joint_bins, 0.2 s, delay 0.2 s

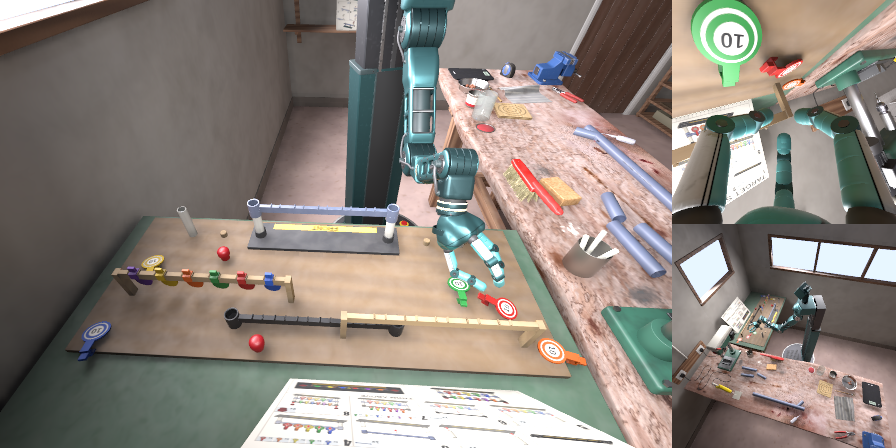R joints 15 30 99 -3 -97 -61, 664 -87 101, 80 32 -51, 19 68 71, 30, tips 0 -24 153, 20 12 152, -20 11 152. Torso joints 557. Base. Camera 913 -495 612, -68 21 -71, 29 96 1

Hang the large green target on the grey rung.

126 136 113 134 119 172 53 128 128 128 128 128 128 128 128 128 128 128 128 128
